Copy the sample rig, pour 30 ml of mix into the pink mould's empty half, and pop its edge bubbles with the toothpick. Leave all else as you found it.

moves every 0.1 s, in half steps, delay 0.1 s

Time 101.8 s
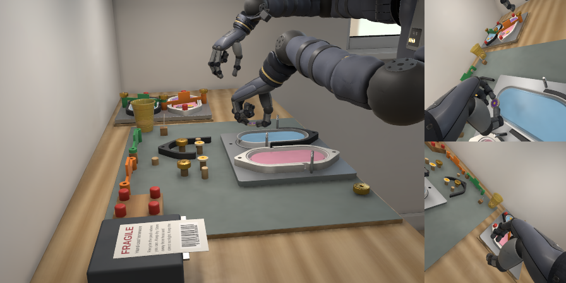C519 R508555566500600500407500464034t514522624i524571626m506572625r490540566l478539560e597507620 L520575484500600500583500444009t518470607i518437608m506456566r490459559l479459553e567534394

hold
hold
L500500500
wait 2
L500514500
L502528499
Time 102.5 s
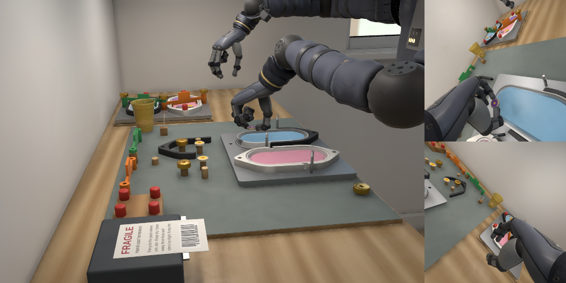C519 R508555566500600500407500464034t514522624i524571626m506572625r490540566l478539560e597507620 L520576484500600500583500444009t518470607i518437608m506456566r490459559l479459553e567535394

L502532499
L502524499
L501514502
hold
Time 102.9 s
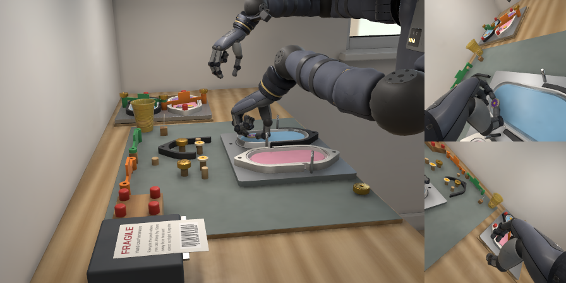C519 R508555566500600500407500464034t514522624i524571626m506572625r490540566l478539560e597507620 L520582484500600500583500444009t518470607i518437608m506456566r490459559l479459553e568538394

L500500500
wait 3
Lt499499499i500502499
Lt499500500i500501500
Lt500502500i500499500
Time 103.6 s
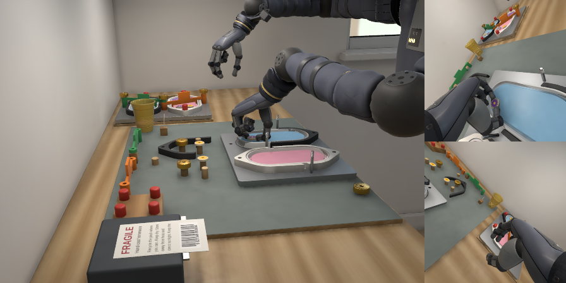C519 R508555566500600500407500464034t514522624i524571626m506572625r490540566l478539560e597507620 L520583484500600500583500444009t517470607i518437608m506456566r490459559l479459553e568538394

Lt500503501i500497500
Lt500503500
hold
Lt500500499m500500503r500500502l500500502
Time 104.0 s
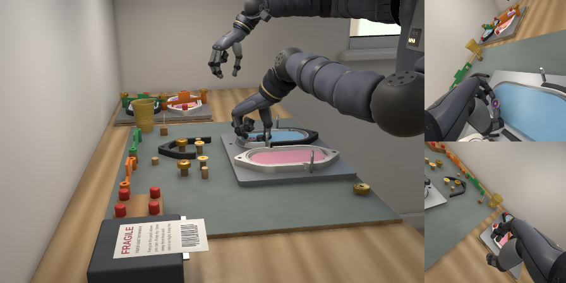C519 R508555566500600500407500464034t514522624i524571626m506572625r490540566l478539560e597507620 L520583484500600500583500444014t517474607i518434608m506456566r490459559l479459553e568538394

Lm500500505r500501505
Lm500500506
Rt500496501i499505501m500496498 Lm500500505r500501503l500500502
Rt500486502i497516502m499483487 Lr500500502
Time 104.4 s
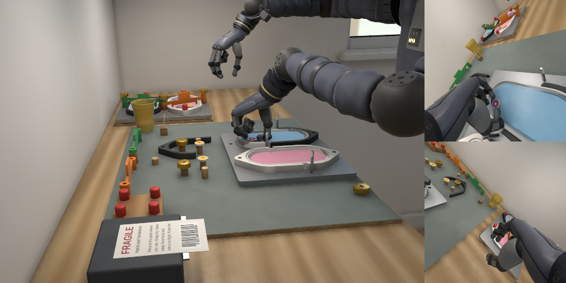C519 R508555566500600500407500464034t514522624i524571626m506572625r490540566l478539560e597507620 L520583484500600500583500444014t517473606i518434608m506456571r490460564l478459555e568538394

Rt501475501i496527500m499474469
Rt501472498i495527497m500478460 Li500500499l500500502
Rt501479497i494517496m501490469 Lr500500501
Rm501498481
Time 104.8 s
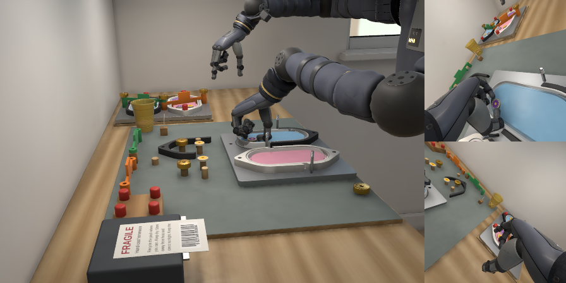C519 R508555566500600500407500464058t515499625i520598626m505545594r490540566l478539560e597507620 L520583484500600500583500444014t517473606i518434608m506456574r490460565l478459557e568538394

Ll501502502
Ri499501500m500500495
Rt500504501i500497501 L500498500l500501500
R497504484t500515501i500484501 L500476500
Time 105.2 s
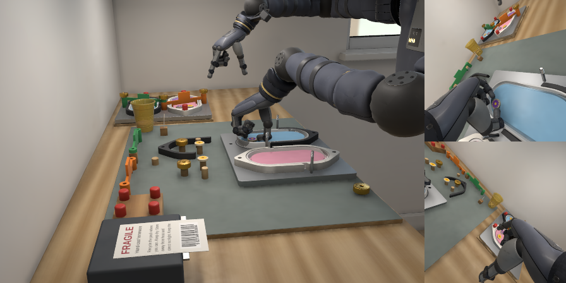C519 R508555566500600500407500464072t515488623i515606624m506543575r490540566l478539560e597507620 L520583484500600500583500444014t517473606i518434607m506456574r490460566l479461560e568538394

R492510460t500516499i500488501 L500446500
R485516431t500513496i500490498 L499430493e486460493
R480520409t500510490i500489486e434502470 L500430484l501500501e491458484
R476524396500500503500t500511485i500487483e425502462 L501444462503504503500e510470462
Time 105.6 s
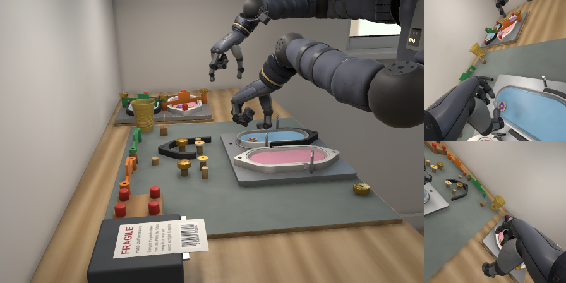C519 R506557555500600500407500464045t516506621i515589624m506543574r490540566l478539560e587508616 L520571483500600500583500444014t517473606i518434607m506456574r490460566l478461559e566531393

R475522392t501510487i501490486e421506455 L506466437507508505500e535482433
R478524392t501512492i502491494e422514446 L509482413508510506500
R477524393t500502499i500500501e423512442 L510486396509512508500
R477524393500502503500t500501499i500499500 L510488389508512509500
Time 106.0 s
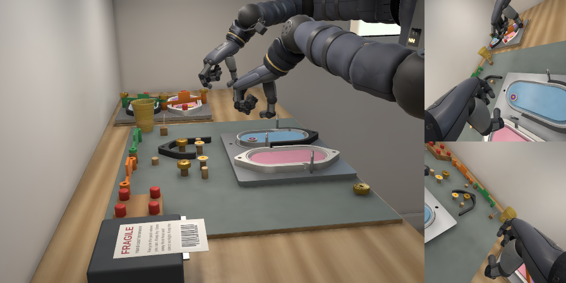C519 R501562535499600500407499464026t517518607i516575608m506543574r490540566l478539560e574509608 L521565472496600504580505441014t517473606i518434607m506456574r490460566l479461560e573528381

R475522395498502504500t500503499i500497499 L510488389509512508500
R477520393 L510486389511512509500
R478524395t500500499 L510488389509512508500
R478524395t500505499i501494498m500500498r500501498l501500498e445512415 L510488389508512509500
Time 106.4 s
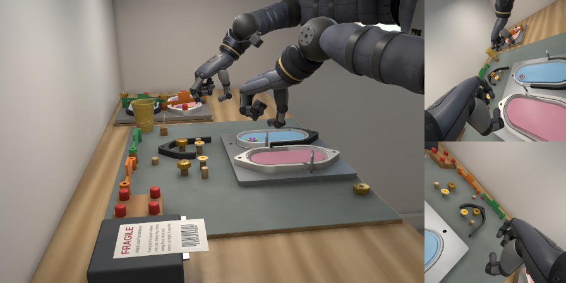C519 R495567512498600499407497464020t517522606i517571608m506543574r490540566l478539560e558513592 L523562448490599511574515434014t517473606i518434607m506456574r490460566l479461560e592526362

R475524395500500503500t500499500i500499500m500501500r500501500l501500500 L510490389508510509500
R477520406t500504499i500496499m500500499r500500499l500500499 L510488389509510508500
R483520419t500499501i499503501m500500501r500500501l500500501 L511488390509512508500
R487522442498500501500m500500501 L509488391509514511500
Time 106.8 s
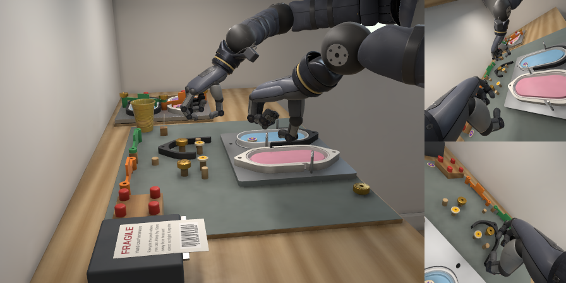C519 R490572490497600499407497464017t517524606i517568607m506544573r490541565l479539559e548516573 L524559424485597519567524430014t517473606i518434607m506456574r490460566l479461560e612520352

R493528464 L509488391509514511500
R497524484i500501500 L509488391509512508500
R499510496 L509488391509512508500
L508490403508512509500
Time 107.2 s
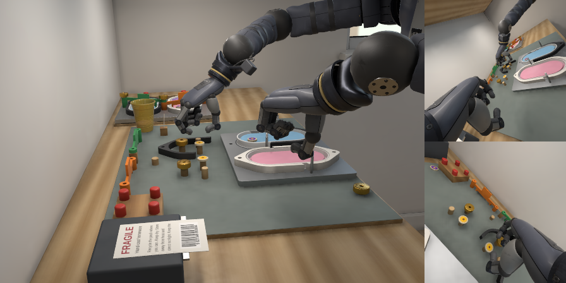C519 R488577481496600499407496464019t516523607i517571608m506544574r490540566l479539559e545520564 L526557400480594527559534427014t517473606i518434607m506456574r490460566l479461560e624517349

L507492420507510508500e509490498
L504494446504506505500e502492499
L502496472501504502500e497498500
L501500492e498504501
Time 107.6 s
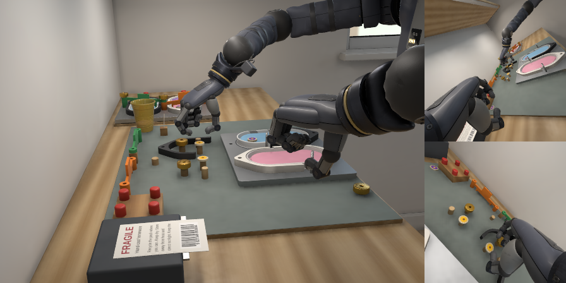C519 R488577481496600499407496464019t516523607i517571607m506544574r490541566l479539559e545520564 L527555383477591533552541425014t517473606i518434607m506456574r490460566l479461560e627516348

hold
hold
hold
R500514500
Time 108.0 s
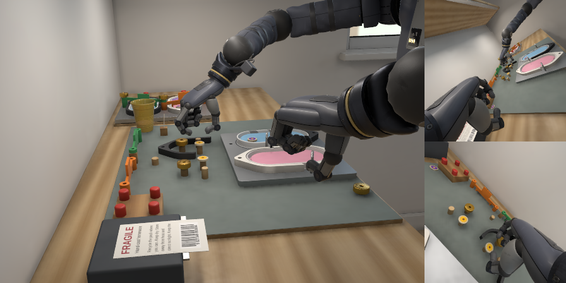C519 R488577481496600498407496464019t516523607i517571607m506544574r490541566l479539559e545520565 L528555381477591534551541424014t517473606i518434607m506456574r490460566l479461560e626516348

R500528500
R501534502
R501528502e502508499
R503518500 L502498499
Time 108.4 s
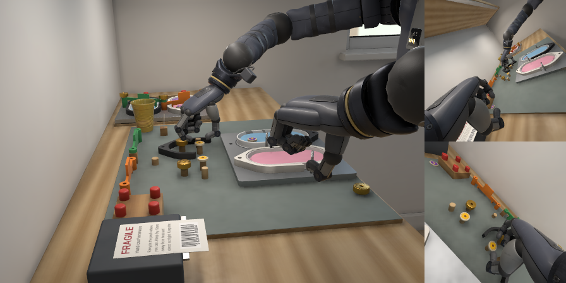C519 R488582481496600499407496464019t516523607i517571607m506544574r490541566l479539560e546523564 L527555381477591533551540424014t517473606i518434607m506456574r490460566l479461560e626516348

hold
hold
Rt501504500i500496500
Rt501505499i501495500
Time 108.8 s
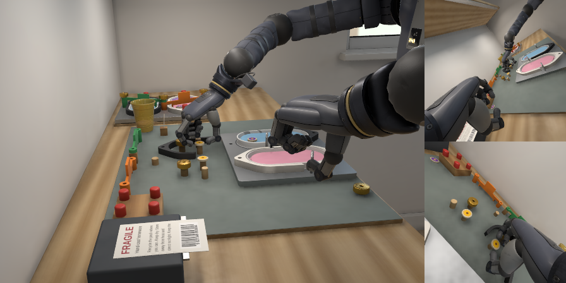C519 R488584481496600498407496464019t516523607i517571607m506544574r490541566l479539560e546523564 L528554381477591534551540424014t517473606i518434607m506456574r490460566l479461560e626516348

hold
Rt500502500i500495500
Rt500501500i500495500
Rt500502500i500495500
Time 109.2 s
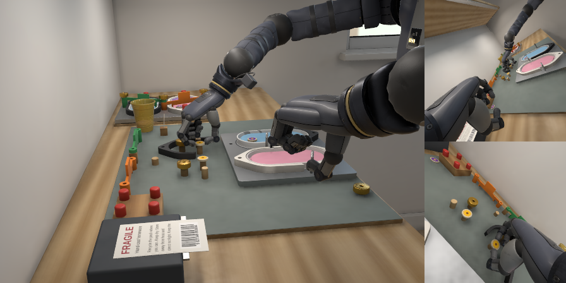C519 R488584481496600498407496464011t517528606i518565608m506544574r490541566l479539560e546523564 L528554381477591534551540424014t517473606i518434607m506456574r490460566l479461560e626516348

Rt500499500i500499500
Rt500501499i500498499m500500498r500500498l500500498
R500500500m500500497r500500497
Rt501504499i501497499m500500497l501500497
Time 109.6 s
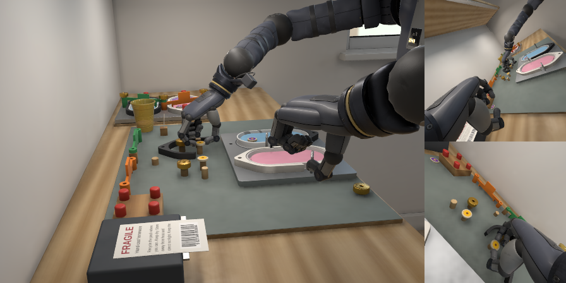C519 R488584481496600498407496464011t517528606i518563608m506544573r490540565l479539558e546523564 L528554381477591534551540424014t517473606i518434607m506456574r490460566l479461560e626516348

Rm500500497r500500497
Ri500496499m500500497r500500497l501501498
Rm500500497l500501498
R500496500t500502499m500500497r499501498
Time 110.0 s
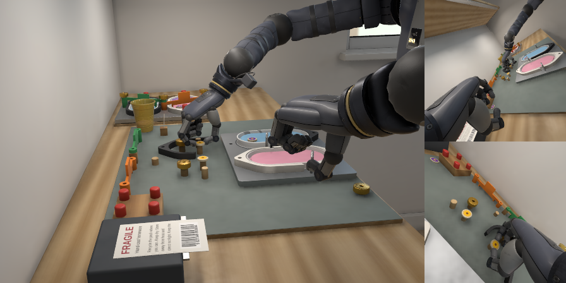C519 R488584481496600498407496464009t518529606i518563608m506544569r490540561l479540556e546523564 L528554381477591534551540424014t517473606i518434607m506456574r490460566l479461560e626516348

R500472500
R501444502i501496498r500501498l500501499
R514434507500494500500
R530442514502484499500 L501500502
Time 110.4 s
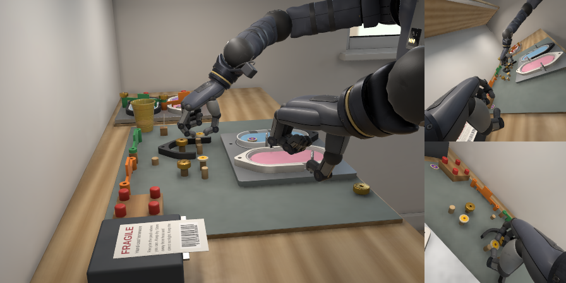C519 R489576481496600498407496464009t518530606i518563608m506544566r490541559l479541554e545520565 L528554381477591534551540424014t517473606i518434607m506456574r490460566l479461560e626516348

R554464522502468499500e516474555
R574486531502456499500e525480568
R590498536502448496500e533488575
R596502538503444495500e537488574
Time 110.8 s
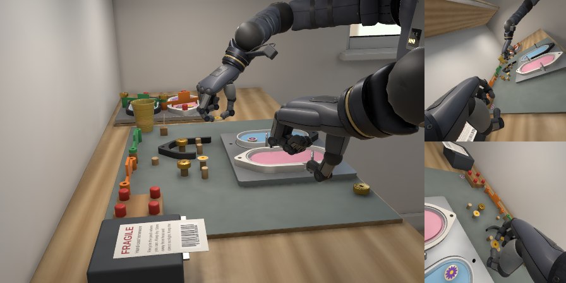C519 R502570486497600499419497441009t518530606i518563608m506544566r490542559l479541554e548515575 L528555381477591534551541424014t517473606i518434607m506456574r490460566l479461560e626516348

R584506533502448496500
R565512526500458497500
R540528516500476497500
R517538507
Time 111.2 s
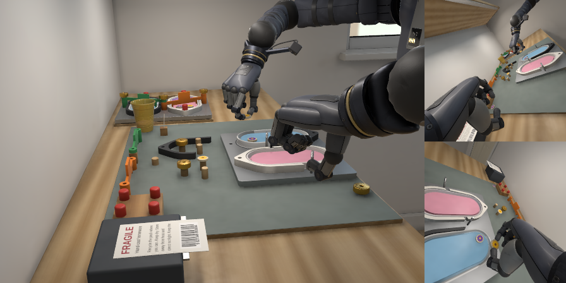C519 R518572493499600499443499418009t518530606i518563608m506544566r490542559l479541554e556514588 L528554381477591534551541424014t517473606i518434607m506456574r490460566l479461560e626516348

R506528500
R502510499
hold
hold
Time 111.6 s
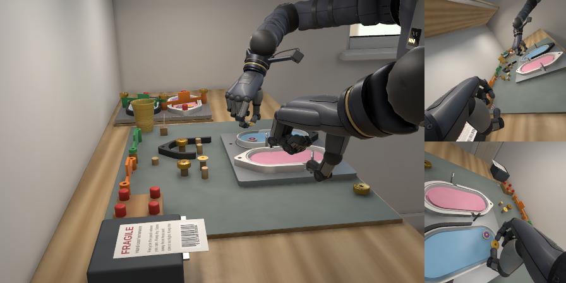C519 R519577493500600500444500417009t518530606i518563608m506544566r490542559l479541554e557516589 L528555381477591534551540424014t517473606i518434607m506456574r490460566l479461560e626516348

hold
R498516501
R498530501
R501532502
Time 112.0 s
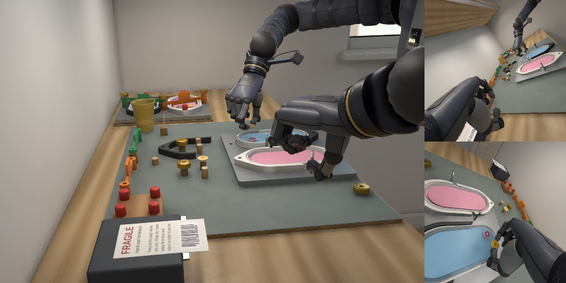C519 R519580493500600500444500417009t518530606i518563608m506544566r490542559l479541554e557518589 L528555381477591534551540424014t517473606i518434607m506456574r490460566l479461560e626516348

R500526500
R500516500
hold
hold
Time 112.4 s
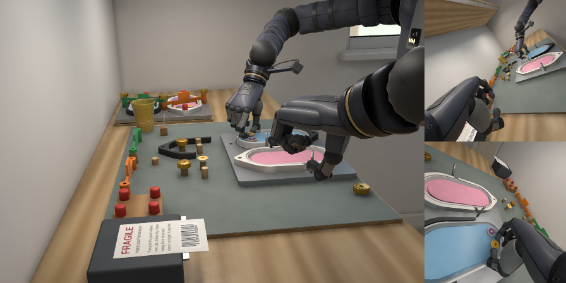C519 R519583493500600500444500417009t518530606i518563608m506544566r490542559l479541554e557520589 L528555381477591533551540424014t517473606i518434607m506456574r490460566l479461560e626516348

hold
Rt499501500i500498499
Rt500499500i500499500
Rt500498500i500501500
Rt500497500i500503500
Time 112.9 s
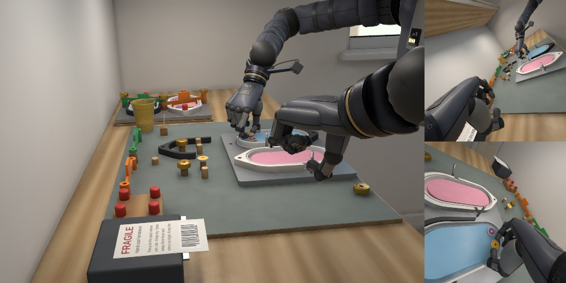C519 R519583493500600500444500417010t518529607i518563609m506544566r490542559l479541554e557520589 L528555381477591534551540424014t517473606i518434607m506456574r490460566l479461560e626516348

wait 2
R500500500t500499500
hold
R500496500t500499500
R500478500
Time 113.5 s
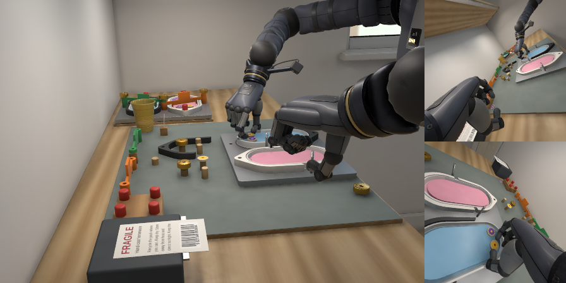C519 R519583493500600500444500417013t518527606i518566608m506544566r490542559l479541554e557520589 L528555381477591534551540424014t517473606i518434607m506456574r490460566l479461560e626516348

R500456500t500501500i500501500m500500502r500500501l500499501e497470503
R500434500m500500504r500500502l500498503
R500426500i500500499m500500506
R500440500m500500505r500500502l501499503
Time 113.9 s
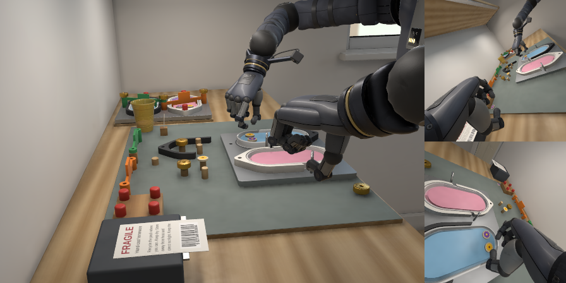C519 R519575493500600500444500417013t518527606i518567608m506544568r490541560l478540555e556514589 L528554381477591534551540424014t517473606i518434607m506456574r490460566l479461560e626516348

R500460500t499500500r500500502
R501482502m500500502l500500502
R500494500r499500502l500500502
hold
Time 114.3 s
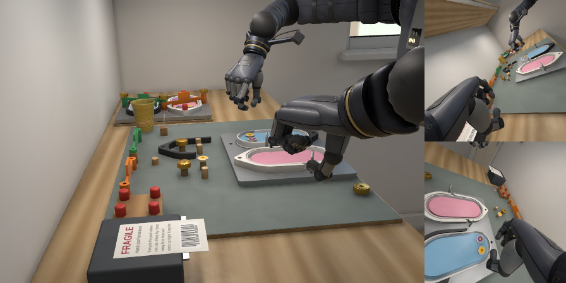C519 R519565493500600500444500417013t517527606i518567607m506543573r490541562l479539558e557510590 L528555381477591534551540424014t517473606i518434607m506456574r490460566l479461560e626516348

Rr500500502
hold
Rt501497504i499504506m500500504
Rt501487514i500516516m499505523r500499501
Rt501475518i502529517m499528544
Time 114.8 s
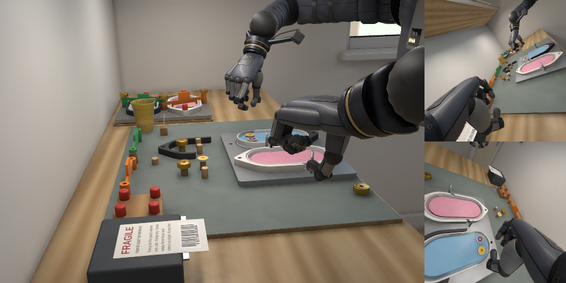C519 R519565493500600500444500417014t517527607i517568609m506543575r490541565l479539559e556510590 L528555381477591534551540424014t517473606i518434607m506456574r490460566l479461560e626516348

Rt498469512i505531509m500552543r500499501
Rt499474502i506521500m501555525
Rt497486498m502534506
Rt498494498m501516500
